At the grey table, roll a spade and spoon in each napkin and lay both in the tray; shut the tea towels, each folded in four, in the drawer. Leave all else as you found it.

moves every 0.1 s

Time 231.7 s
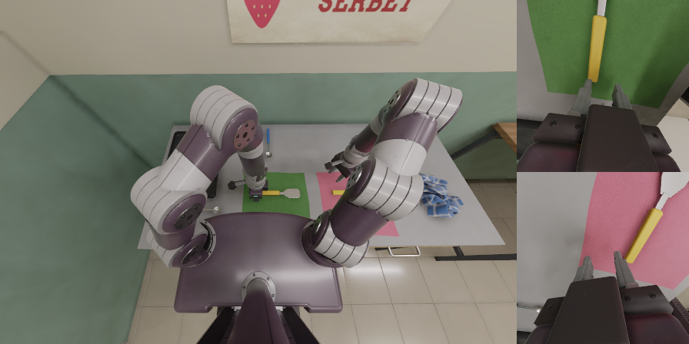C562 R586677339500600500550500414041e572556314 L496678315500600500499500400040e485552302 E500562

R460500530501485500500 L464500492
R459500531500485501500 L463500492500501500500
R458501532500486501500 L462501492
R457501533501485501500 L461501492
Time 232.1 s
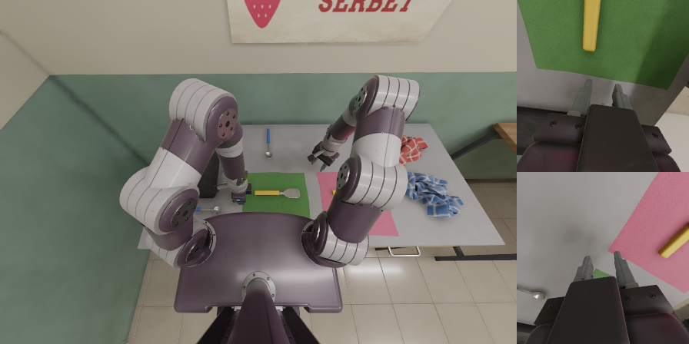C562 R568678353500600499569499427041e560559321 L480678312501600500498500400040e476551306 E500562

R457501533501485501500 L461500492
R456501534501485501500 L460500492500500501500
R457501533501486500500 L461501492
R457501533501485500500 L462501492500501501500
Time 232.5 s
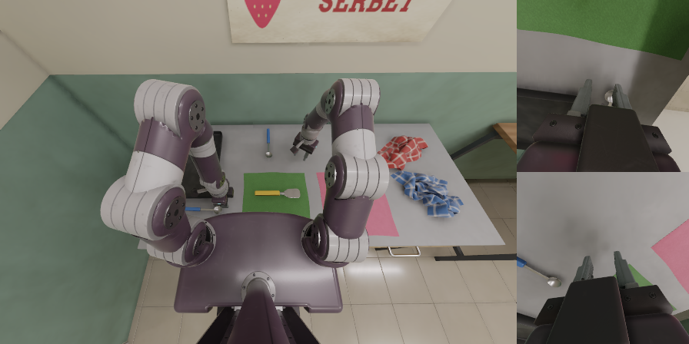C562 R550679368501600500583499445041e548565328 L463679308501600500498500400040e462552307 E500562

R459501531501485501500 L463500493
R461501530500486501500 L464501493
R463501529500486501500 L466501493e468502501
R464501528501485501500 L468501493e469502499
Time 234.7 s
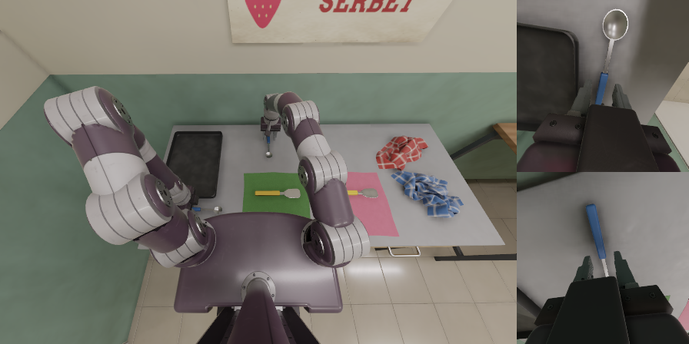C562 R515681396500600500600500497041e529588338 L432680302500600500496500400040e431553303 E500562

R500506500 L501507499
R500508500 L502509499
R499508500501499500496 L502510498500500500497
R499509500 L502510498
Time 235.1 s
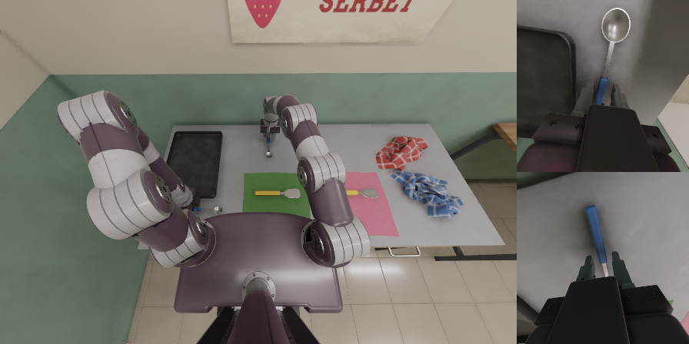C562 R514685396500600500600500498034e529591338 L432685302501600499496499400034e430557306 E500562

R500508499 L502509498
R500505499 L502506498
R500504499 L501504499
L501502499
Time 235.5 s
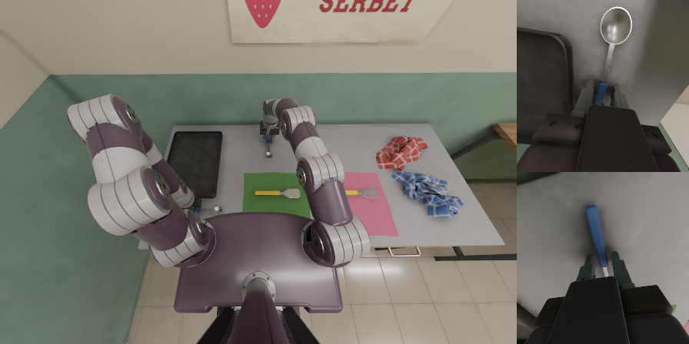C562 R514688396500600500600500498034e529593339 L433688302500600500496500400034e429561309 E500562

R501500499500500500497 L501500499500500501497
L501499499500500501497
R501499499500500500469 L501499499501500500469
hold
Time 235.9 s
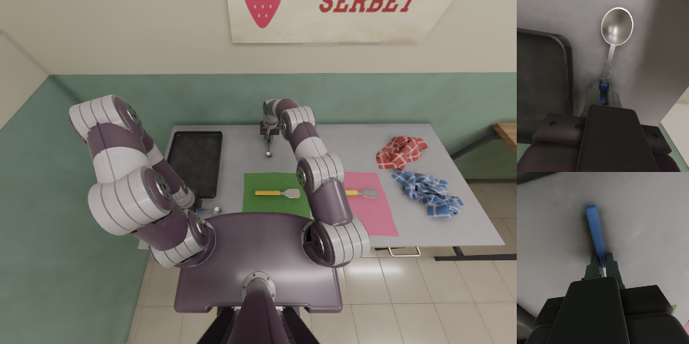C562 R514688396500600500600500498015e528593339 L433688302500600500496500400015e429561309 E500562

hold
hold
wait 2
R502492498500497500500 L502493499
R505485497500494500500 L504485499
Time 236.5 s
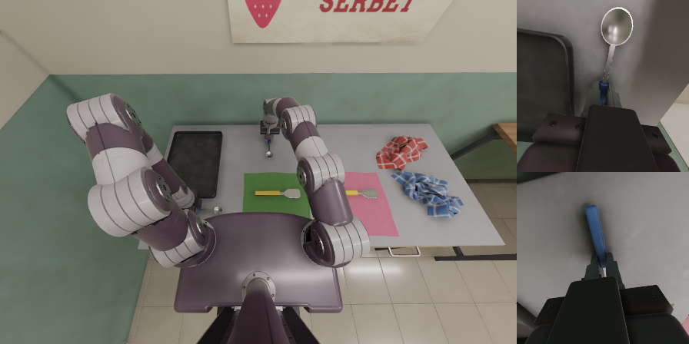C562 R515686396500600500600500501015e529592338 L433686302500600500496500400015e430560308 E500562

R508480494500494500500 L506480499
R511478492500494500500 L508479499
R512481491500493500500 L510482500
R513487491499493500500 L510487501
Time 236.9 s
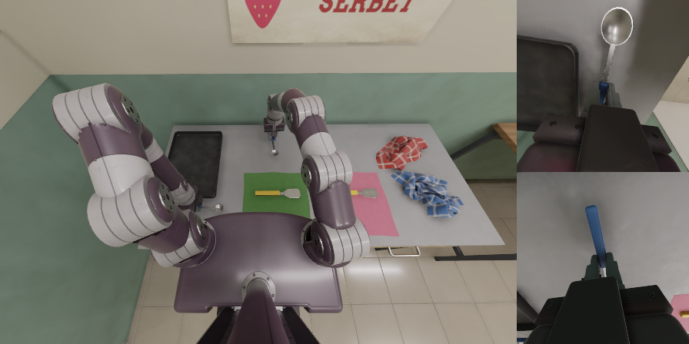C562 R519678393500600501599500512015e531583337 L437678302500600500496500400015e435551304 E500562

R515492490500490500500 L512493501
R518497487500486500500 L515497501
R521499483500485499500 L518499502
R524499480500485499500 L521500503500499499500
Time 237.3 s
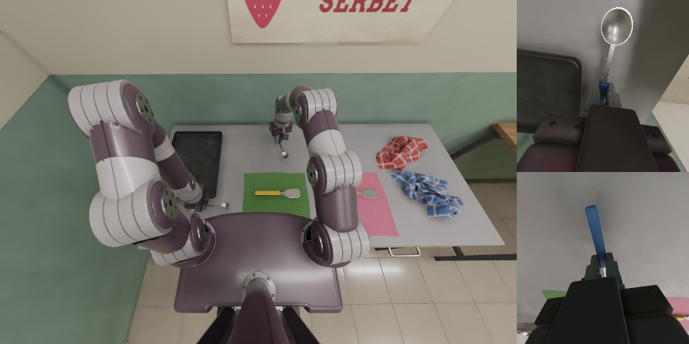C562 R527677387500600501595500532015e535576334 L443677303499600500496500400015e442550304 E500562

R528499477500485500500 L525500504
R531500475499485500500 L528500505
R534500472499485499500 L531500506
R536500470500484499500 L533500507
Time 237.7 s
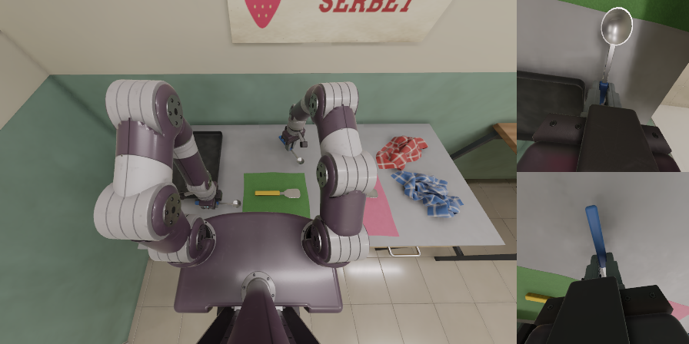C562 R541677375500600501585500553015e543568330 L456677306499600500497500400015e454550306 E500562

R537500469500484499500 L534500508500499499500
R539500467499485499500 L535500508
R540500466499485499500e525486491 L537500509e515501498
R540501465500485500500 L537501509
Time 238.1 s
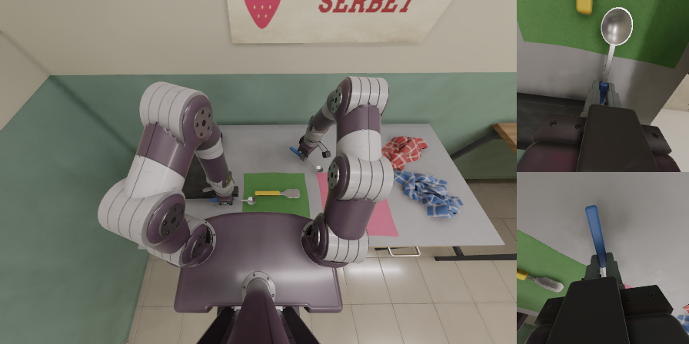C562 R558678361499600500570500572015e552562325 L472678310500600499498499400015e467551303 E500562

R541501465500485499500 L537501509
R541501465499485499500 L537502508
R541500465499485499500 L537503508
R540500466500484499500 L538502508500499499500
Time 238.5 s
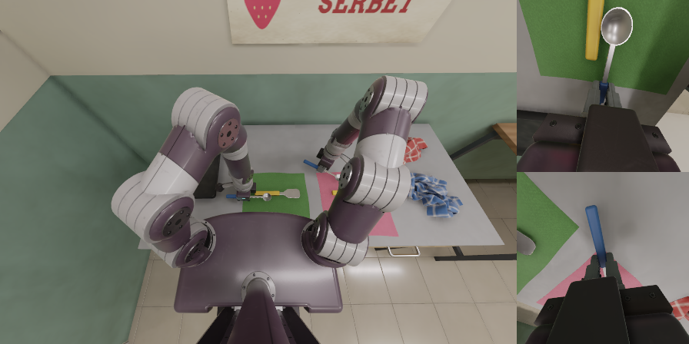C562 R575679346499600501551500586015e565558319 L488679314499600500498500400015e478553302 E500562

R538501467500485499500 L536501508
R537501467499485499500 L535500508
R535500469499484499500 L533500508
R533500471500485499500 L530500508
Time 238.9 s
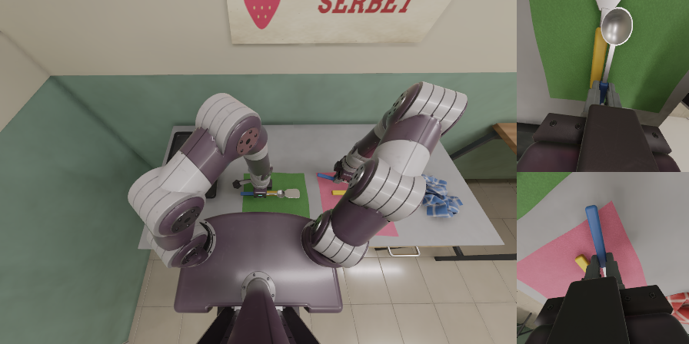C562 R591680332499600501529500596015e576557312 L503680317499600500499500400015e487555302 E500562

R531500473500485499500 L528500508
R527500476499485499500 L524501506
R523500479499484499500 L521500505500499499500
R519500483500485499500 L517500504
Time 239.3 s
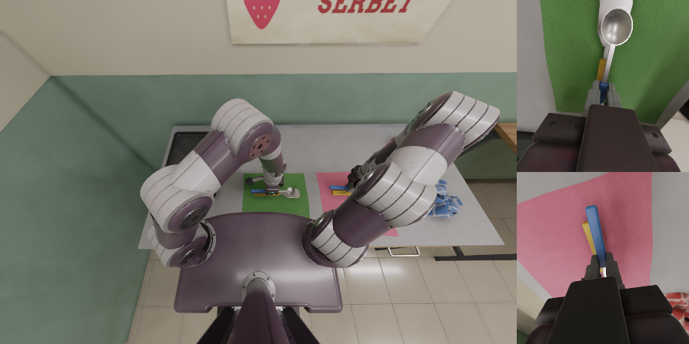C562 R602680323499600500505500600015e585557305 L513680320500600500500500400015e492558302 E500562

R511499490500492499500 L509500502
hold
hold
hold
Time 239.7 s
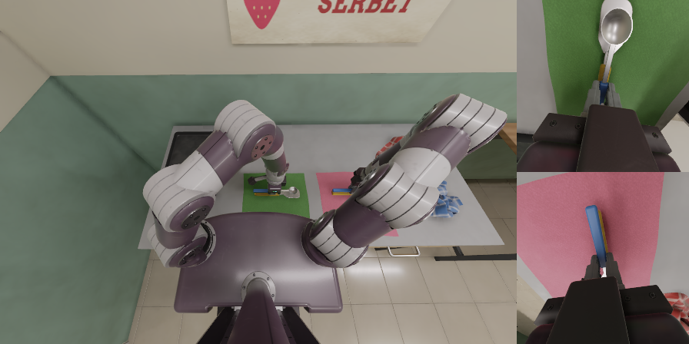C562 R604680321500600500501500600015e587557303 L515680321500600500500500400015e494559302 E500562

hold
L500499499
R500501499 L500501499
R500503499 L499503499
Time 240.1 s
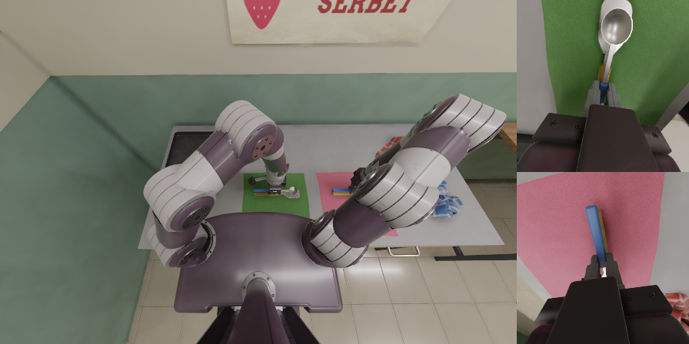C562 R604681321500600500501500600015e587558304 L515681321500600500500500400015e494559302 E500562

R500506499 L500506499
R500507499 L500507498
R500506499 L500507498
R500505499 L500505498
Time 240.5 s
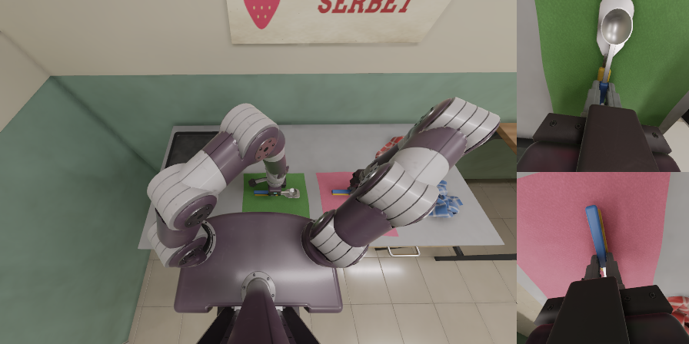C562 R605684321500600500501500600015e588560305 L515684320500600500500500400015e495562303 E500562

R499503499 L500503499
hold
hold
hold
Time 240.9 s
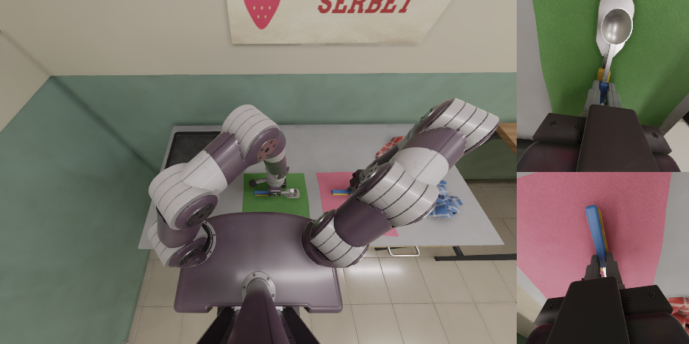C562 R605684321499600500501500600015e589561305 L516685320500600500500500400015e496563303 E500562

R499501499500499499510 L499499499500500500510
hold
R499500499500500499505 L500500499500500499505
hold
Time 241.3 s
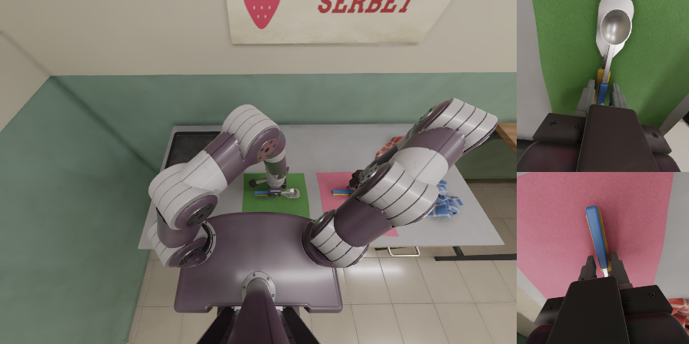C562 R605685321500600500501500600030e589561305 L516685320500600500500500400030e496562303 E500562

R499495499500500500505 L498496499501500500505
R499491500 L498490500
R498486500500500500506 L498485500500500500505
R497482500 L498483500
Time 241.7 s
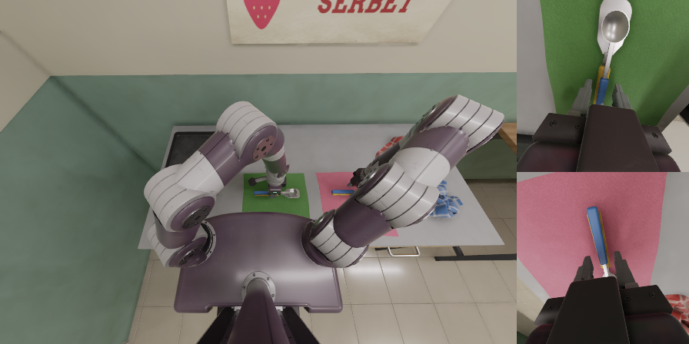C562 R604680321500600500500500600041e587558304 L515680321500600500500500400040e494560302 E500562

R493483504 L494484504
R486486508 L488487509
R476489515 L479489516
R466490523 L470490524
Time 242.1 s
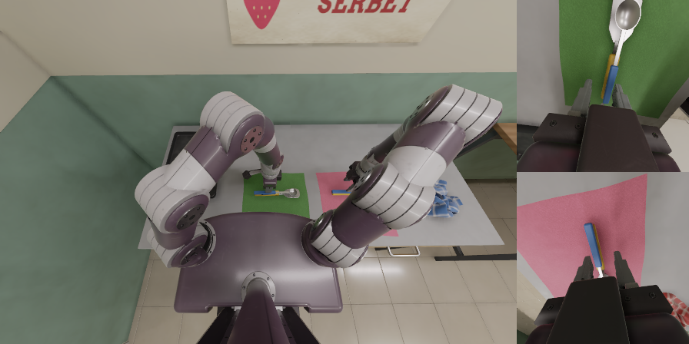C562 R597675327500600500501500600041e581554305 L509675326500600500500500400040e488555303 E500562

R458490528 L464491529
R455491529 L461493531
R458494527 L463494529
R464496523501500501500 L468495525
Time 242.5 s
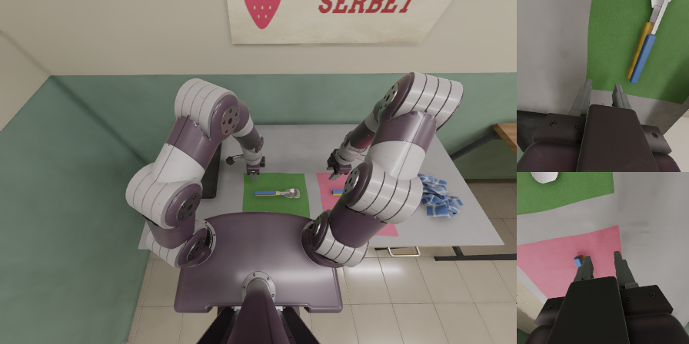C562 R579672339501600499500501600041e568552310 L494672339501600499500499400040e478553309 E500562

R475497515 L478497517
R488498506
L498499501
L500499499
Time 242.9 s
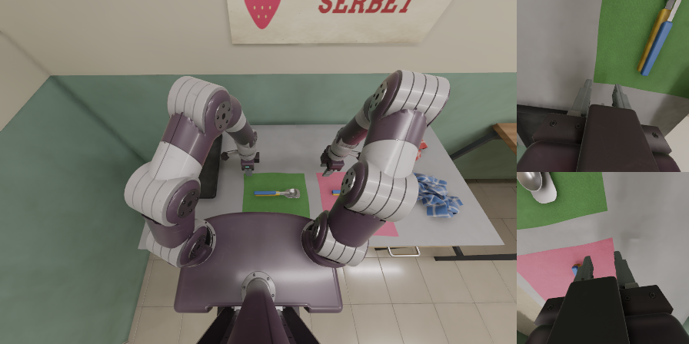C562 R575671342500600500500500600041e564551312 L490671343500600500500500400040e474553311 E500562

hold
hold
R499499500
L498500499
hold
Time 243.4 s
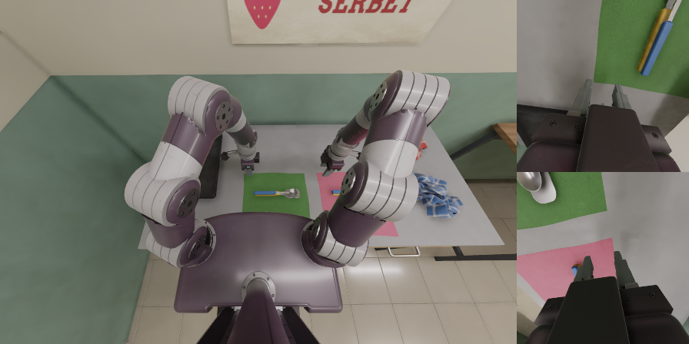C562 R575671342500600500500500600041e564552312 L490672343500600500500500400040e474554311 E500562

R499499499
hold
hold
B497498500
B487493500
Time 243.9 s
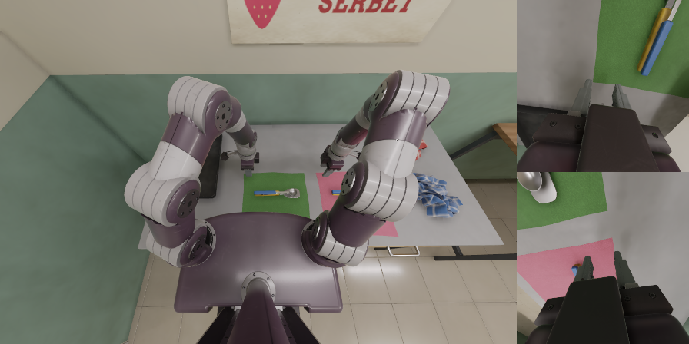C562 R575672341500600500500500600041e564552312 L490672342500600500500500400040e475554310 E500562

B474486501
B462480501
B454476500
B451474500
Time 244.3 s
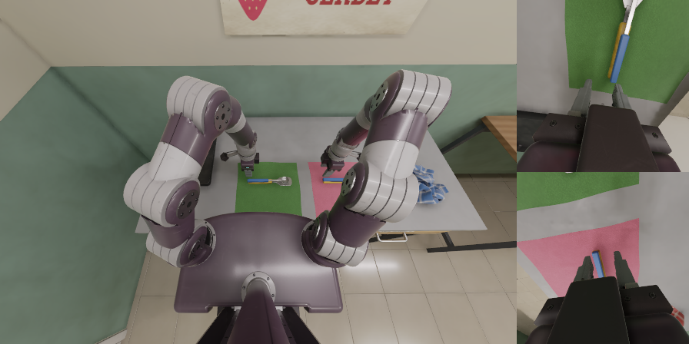C562 R575671341500600500500500600041e563551315 L489671342500600500500500400040e473553313 E500562

B454475501
B460479501
B470484501
B483491500
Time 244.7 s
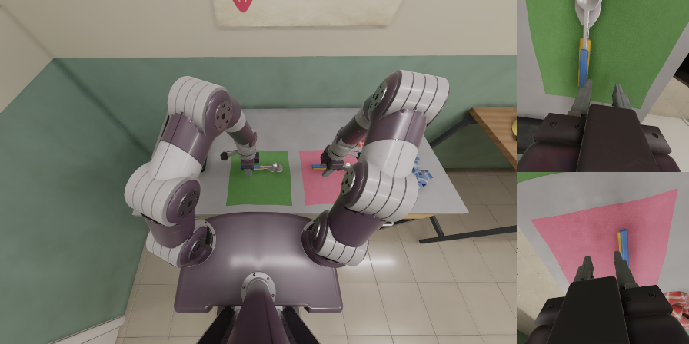C562 R574671343500600501500499600041e563552315 L489671343500600500500500400040e473554314 E500562

hold
hold
hold
hold
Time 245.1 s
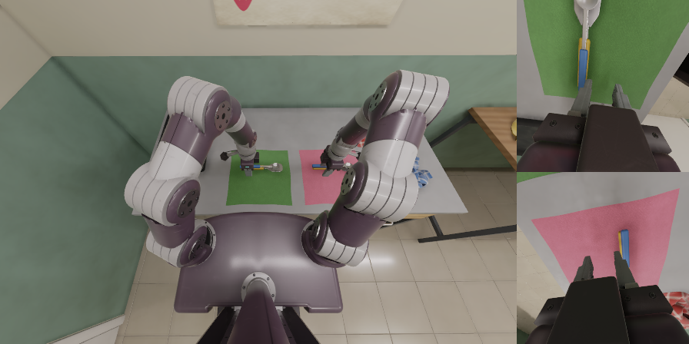C562 R575672342500600500500500600041e565552311 L490672342500600500500500400040e475554310 E500562

hold
hold
hold
hold
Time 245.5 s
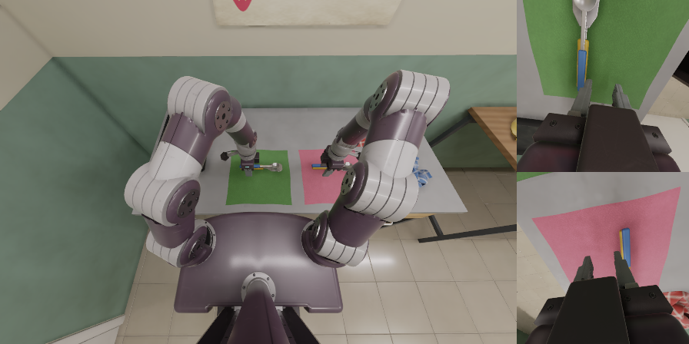C562 R574671342500600500500500600041e564552312 L489672343500600500500500400040e474554311 E500562

R488500507 L495501507
R476502515500500500497 L491502515
R467503521 L488503521
R461504526 L486504525500500500497
